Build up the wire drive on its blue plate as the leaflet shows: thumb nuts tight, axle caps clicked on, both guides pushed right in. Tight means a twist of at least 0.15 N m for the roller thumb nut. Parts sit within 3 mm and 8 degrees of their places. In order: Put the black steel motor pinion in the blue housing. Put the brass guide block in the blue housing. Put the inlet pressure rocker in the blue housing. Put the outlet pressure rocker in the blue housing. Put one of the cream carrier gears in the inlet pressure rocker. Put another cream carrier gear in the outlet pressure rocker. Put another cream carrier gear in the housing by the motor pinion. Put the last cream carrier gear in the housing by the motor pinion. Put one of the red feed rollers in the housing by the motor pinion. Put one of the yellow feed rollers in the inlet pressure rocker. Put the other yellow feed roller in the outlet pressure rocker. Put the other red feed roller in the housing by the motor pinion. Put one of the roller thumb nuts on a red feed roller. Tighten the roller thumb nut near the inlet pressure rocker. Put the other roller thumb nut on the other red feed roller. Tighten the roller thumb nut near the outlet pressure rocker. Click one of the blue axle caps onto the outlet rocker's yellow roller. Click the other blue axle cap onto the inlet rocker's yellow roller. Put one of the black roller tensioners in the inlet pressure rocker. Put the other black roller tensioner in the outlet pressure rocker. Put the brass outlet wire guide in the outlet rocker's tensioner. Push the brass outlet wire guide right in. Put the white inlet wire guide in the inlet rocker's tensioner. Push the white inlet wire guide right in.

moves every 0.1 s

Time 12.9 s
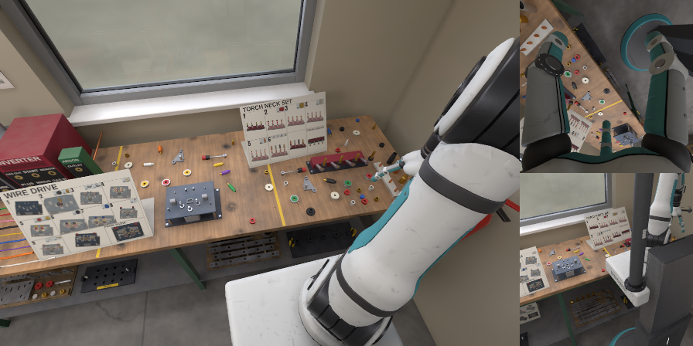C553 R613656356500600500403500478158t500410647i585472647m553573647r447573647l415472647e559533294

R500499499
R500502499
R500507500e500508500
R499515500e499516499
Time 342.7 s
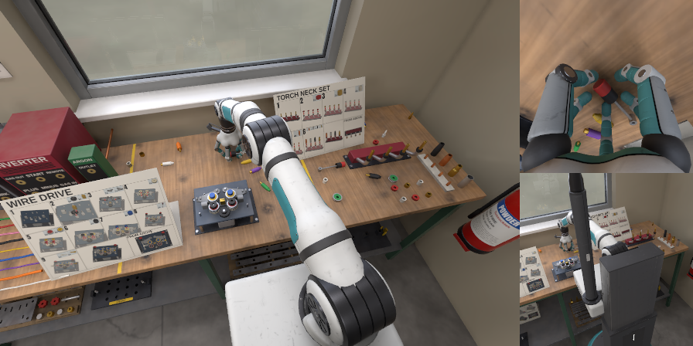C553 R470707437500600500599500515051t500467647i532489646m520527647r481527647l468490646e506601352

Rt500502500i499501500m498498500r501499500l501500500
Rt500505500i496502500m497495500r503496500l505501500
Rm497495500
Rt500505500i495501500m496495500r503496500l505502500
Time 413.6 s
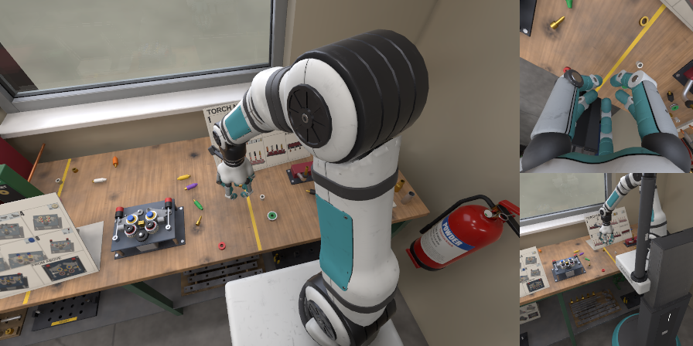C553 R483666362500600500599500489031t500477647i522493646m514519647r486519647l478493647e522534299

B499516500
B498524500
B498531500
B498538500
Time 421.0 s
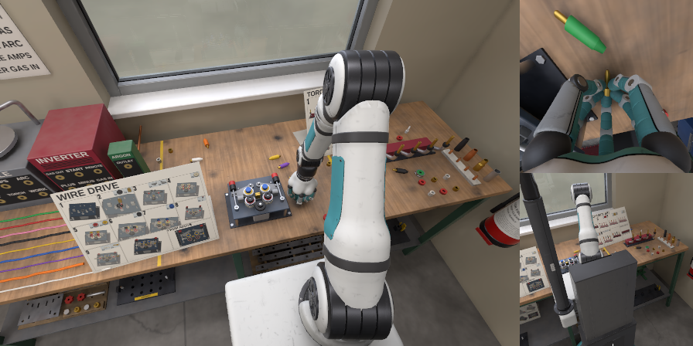C553 R541707379500600500542500409009t500486645i516496645m509510646r494508646l491496646e540554334

R501476499
R500471499500496500500
R499472499499491500500
R498479499497483500500
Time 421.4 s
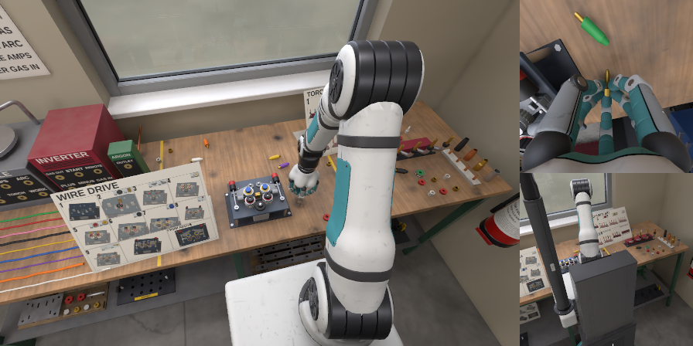C553 R540695379500600499551499414009t500486645i516496645m509510646r494508646l491496646e540547327

R497487499496475500500l533514470
R495491500496470500500
R494490500496468501500
R494490499495467502500
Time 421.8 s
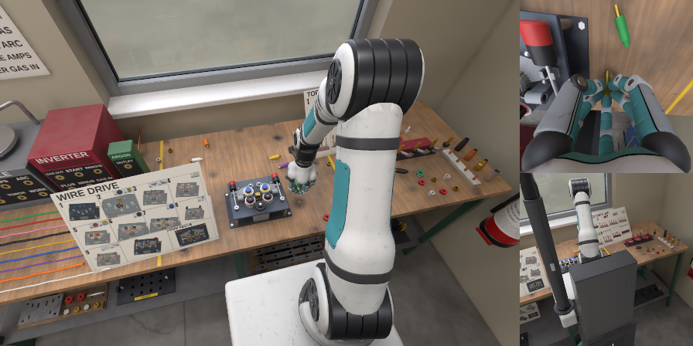C553 R538692379501600494581495441009t500486645i516496645m509510646r494508646l491496646e539545325

R494490499495467502500
R493490499495467503500
R493490499495467504500
R493490499495467504500i468508475m476473471l532515470
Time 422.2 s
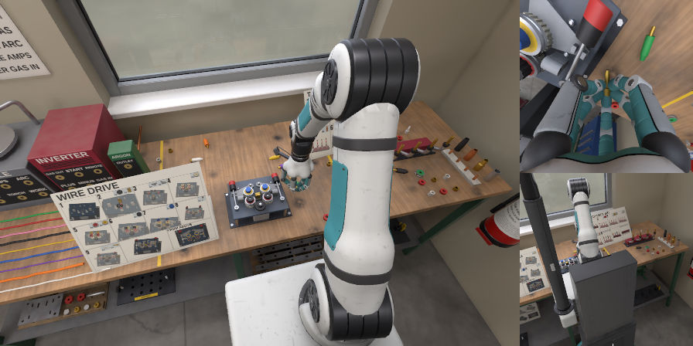C553 R535687378502599486600497495009t500486645i516496645m509510646r494508646l491496646e537545324

R493490499495467504500
R493491499495467505500
R493491499495467506500
R493491498494468506500
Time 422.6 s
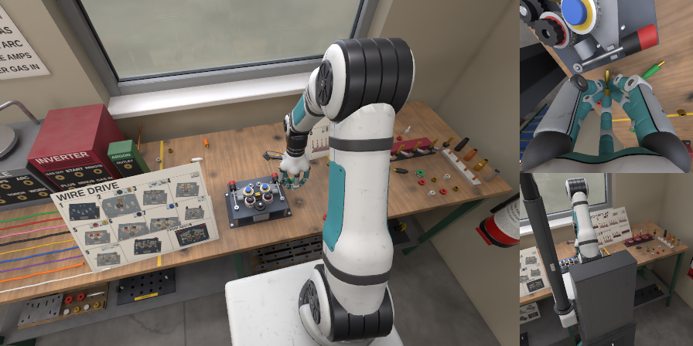C553 R532684378503598481592505539009t500486645i516496645m509510646r494508646l490496646e535545324

R493492499495469506500
R493495499495473506500
R494497499496478505500
R497498499498488503500
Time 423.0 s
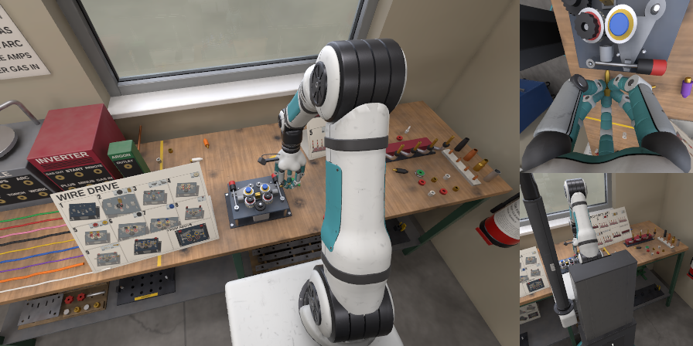C553 R528681378504597475568516572009t500486645i516496645m509510646r494508646l490496646e533546325

R500499499499496501500
Rt500521486i468508476r521472471l533516470
hold
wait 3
R501500499
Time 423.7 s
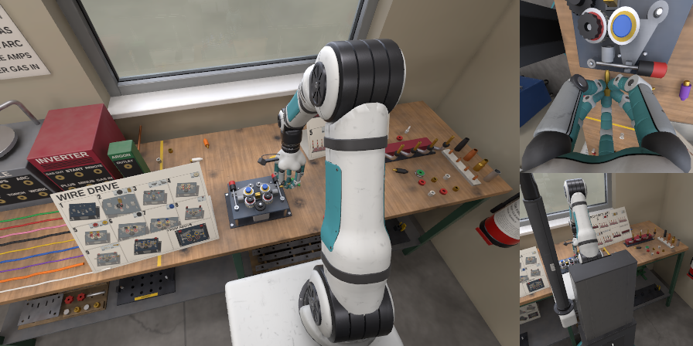C553 R528681378504597474565517574009t500486645i516496645m509510646r494508646l490496646e533546325

hold
Rm475473470
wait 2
R501504497r521472470l533517469
R501509496500501500500
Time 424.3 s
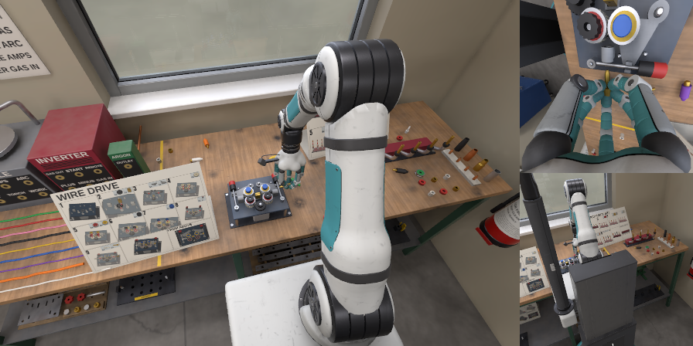C553 R528682377504597474565517574009t500486645i515496645m508510646r494508646l490496646e533546326

R501510496
R501508496501501501500
R501504497
R501501499
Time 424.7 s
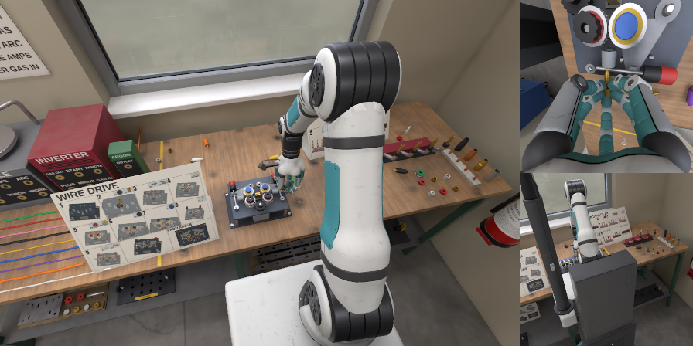C553 R528686376503597475566517573009t500486645i515496645m509510646r494508646l490496646e533547327

R500500500500500500500
hold
hold
hold
R501498499
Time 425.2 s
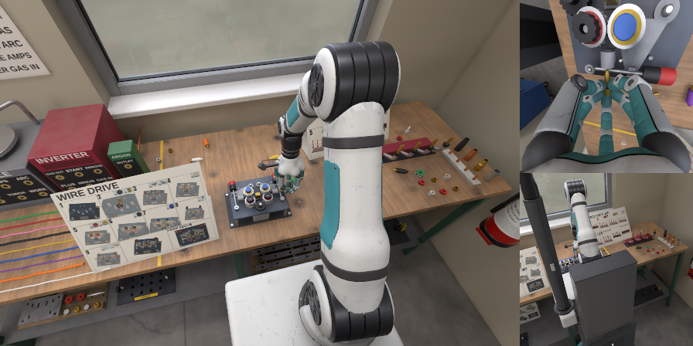C553 R528686376504597475566517573009t500486645i515496645m509510646r494508646l490496646e533547327

hold
R500499499
R498499498502501500500
R497499498503501500500t500520487i469508476m474473469l533517468
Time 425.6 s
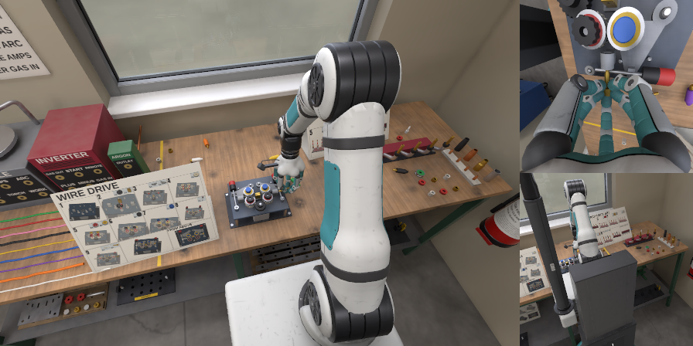C553 R527686376503597476567515573009t500486645i515496645m508510646r494508646l490496646e533547326

R497499498503500501500
R497499498503499501500
R496499497503500501500
R496499497503500501500
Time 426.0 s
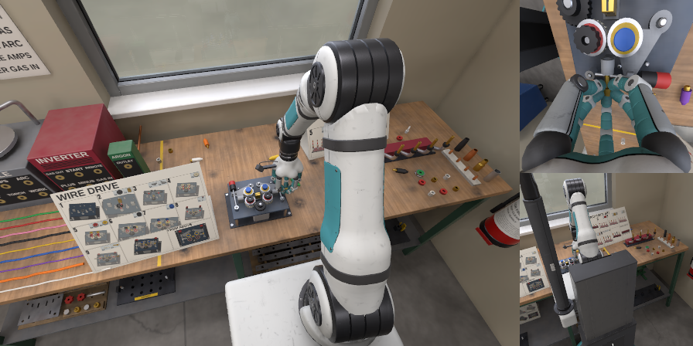C553 R526686376502598480566513574009t500486645i515496645m508510646r494508646l490496646e532545324

R497499498503500501500
R497499498504500501500
R497499497504500501500
R498499498
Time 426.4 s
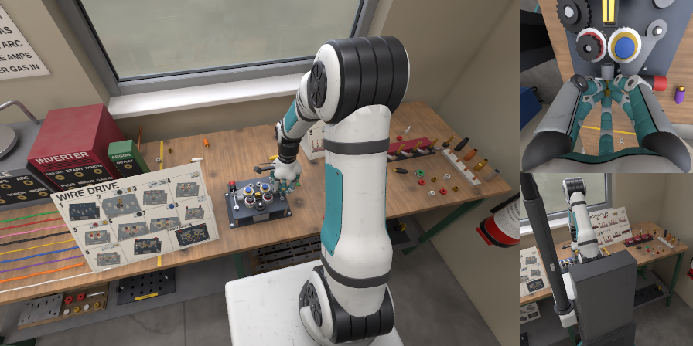C553 R524686375501599486566510574009t500486645i515496645m508510646r494508646l490496646e532544322

R499499499i469507477m474473470r522471469
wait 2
Rr521472470l533518468
Rt500510494i483504490m485485487r512484487l519510486
Rt500499500i499500500m500499500r500499500l501500500
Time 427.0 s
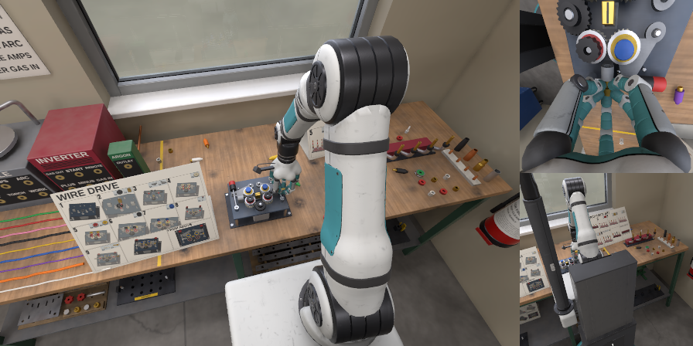C553 R523686375501599486566510574010t500485645i516496646m508510646r494509646l490496646e532544322

Ri501500500m500501500r500501500l499500500
R501500499
Rt500500499m500500499r500500499l500501499
Rt500499499i500499499m500500499r500500499l500500499
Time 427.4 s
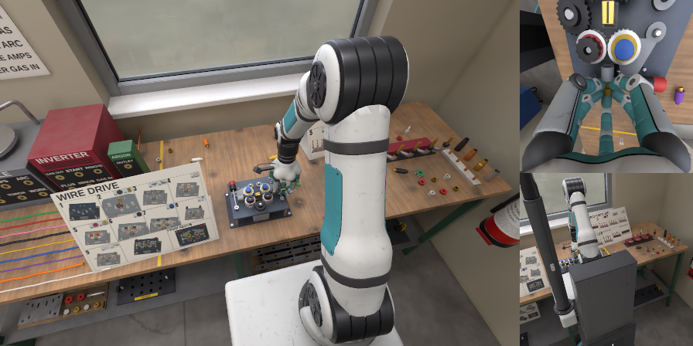C553 R523686375501599486566510574014t500484645i518496646m510512647r492511647l488495647e532544322

Rt500495500i504498500m502504499r497503499l496499499
Rt500493501i506496500m504506499r494507499l491498499
Ri507496501m503506500r495507500l490498500
Rt500498501i506496501m502503501l494498501
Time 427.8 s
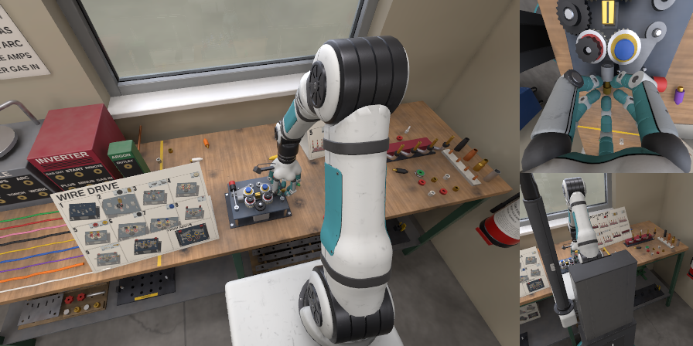C553 R523686375501599486566510574026t500477646i522494645m513517646r488516646l481494646e532544322

R501494500t500501501i504496501r499502501
R502486500i499499501
R506485501501500500500t500504500i496500500m497497500r502497500l504501500
R511492502503500500500t500505500i496502500m496496500r503496500l505502500
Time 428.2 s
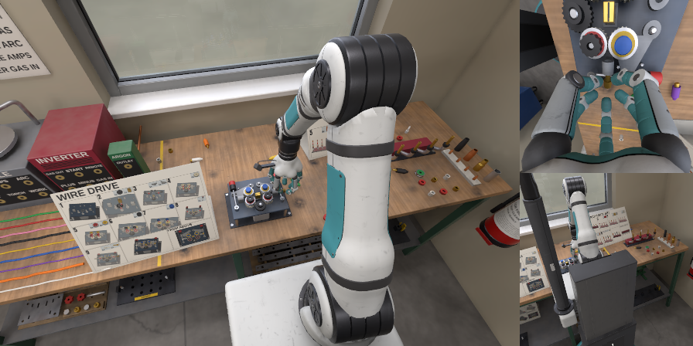C553 R524682376501599486566509574027t500479647i524492647m513517647r487517647l479493647e533542319

R514498503504500499500t500505500i495502500m496495500r503496500l505502500
R514499503503500499500t500505500i496502500m497495500r503496500l505502500
R510499502503501500500t500505500i495502500m497495500r503495500l505502500
R505499500t500505500i495502500m496495500r503495500l506502500
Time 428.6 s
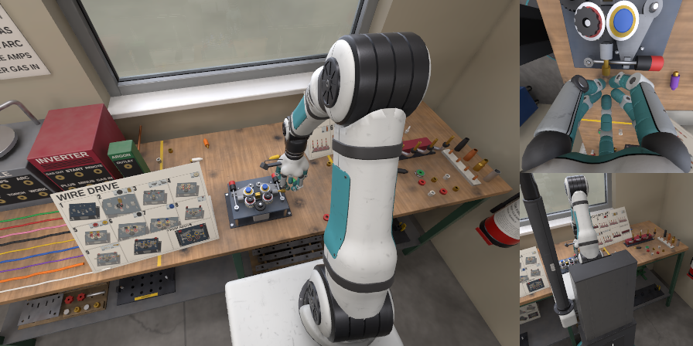C553 R529681377502600491567506574016t500484647i519494647m509513647r490513647l485495647e535541318

R502502499t500505500i495501500m496495500r504495500l506502500
R501507499t500505500i495501500m496495499r504495499l506502499
R501509498t500506500i495502500m495493501r504494500l508502501
R501510498t500506499i495502500r505493501l508503501
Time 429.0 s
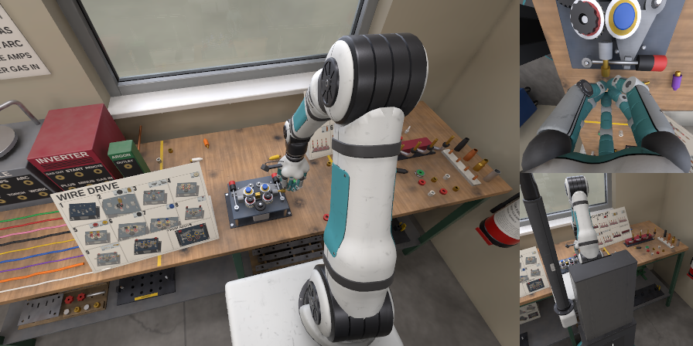C553 R530684377502600492567505574005t500490648i514495647m506508649r493509649l489497649e535542319

R501507498t500506498i494502499
Rt500506498i493502499
Ri491503501
Rt500504498i490503500m495495497r505492496l509502496
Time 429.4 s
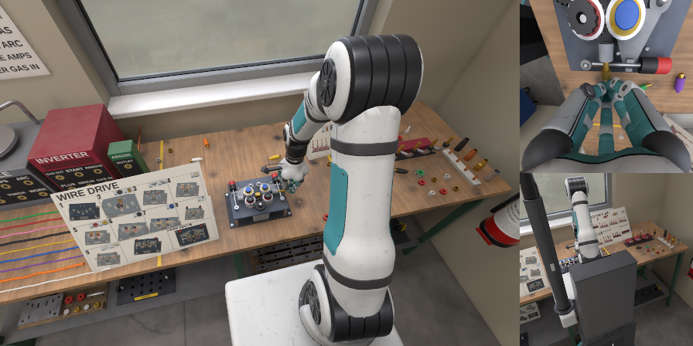C553 R530686377502600492567505574003t500491649i512496651m506507651r494509652l490497652e535542321

Rt500507497i492503494m493492496r507490495l512503495
Rt500506496l511503495
Rr507490495
R499500499m495493496
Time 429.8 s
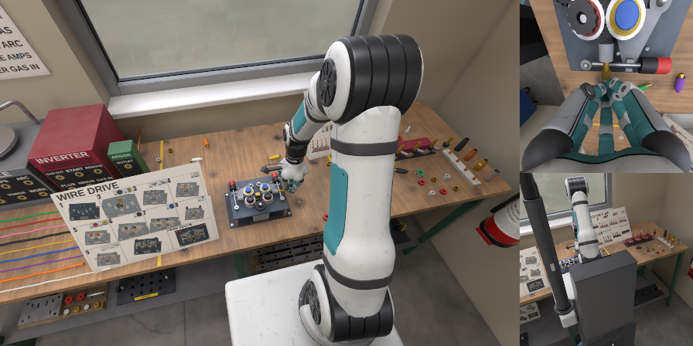C553 R530686377502600492567505574001t500492648i512495650m505505650r494508652l490497652e535542321

R497500498t500507496i491504494m494493495r508490494l512504494
R496499498r507490494l511504494
R496499498m495494496
R496499498t500506496i492503495r507489494l511504495
